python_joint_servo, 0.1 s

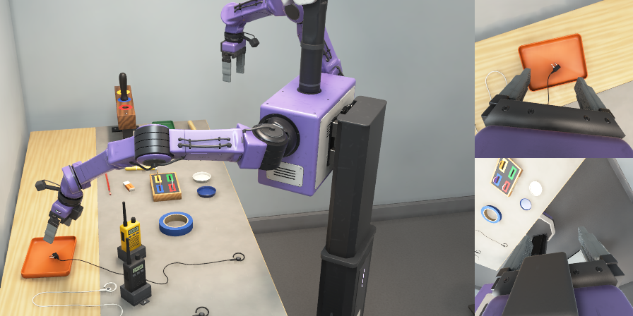R joints 168 -15 -21 107 42 -80 -4, 448 -317 411, 0 0 -100, 0 -100 0, 94. L joints 105 44 36 70 -65 -40 -138, 654 421 117, 39 7 -92, 17 -99 0, 88. Torso joints 798. Base. Camera -506 1592 1161, 39 -80 -45, -89 -45 2
right.servo_j([2.926, -0.258, -0.375, 1.870, 0.739, -1.395, -0.067])
right.gripper.move(0.094)
left.servo_j([1.835, 0.768, 0.630, 1.217, -1.129, -0.694, -2.416])
left.gripper.move(0.088)
torso.move(0.798)
base.move(0.000, 0.000, 0.000)

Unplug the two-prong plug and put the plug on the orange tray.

right.servo_j([2.926, -0.258, -0.375, 1.869, 0.739, -1.396, -0.066])
left.servo_j([1.976, 0.821, 0.598, 1.330, -1.136, -0.777, -2.363])
left.gripper.move(0.094)
